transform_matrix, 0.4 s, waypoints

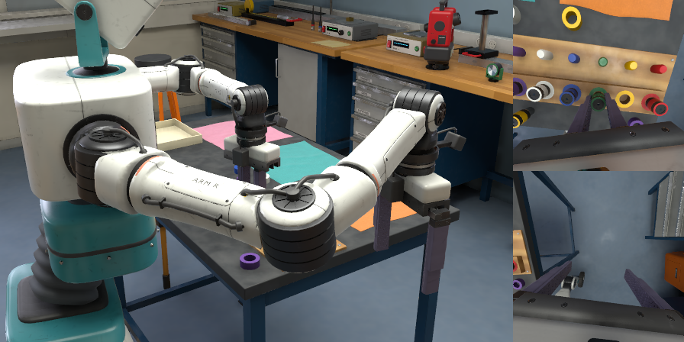R 485 -355 115, 0 0 -100, 0 -100 0, 128. L 386 91 25, 0 0 -100, 45 -90 0, 31. Base. Camera -26 -1048 628, 32 86 -39, 93 -35 -2
right matrix: 1.000 -0.001 0.000 0.485 -0.001 -1.000 0.000 -0.355 0.000 0.000 -1.000 0.115; gripper: 0.128
left matrix: 0.895 0.446 -0.002 0.386 0.446 -0.895 0.000 0.091 -0.002 -0.001 -1.000 0.025; gripper: 0.031
base: 0.000 0.000 0.000

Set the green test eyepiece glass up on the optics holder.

left matrix: 0.897 0.443 -0.001 0.386 0.443 -0.897 0.001 0.091 0.000 -0.001 -1.000 0.016; gripper: 0.025
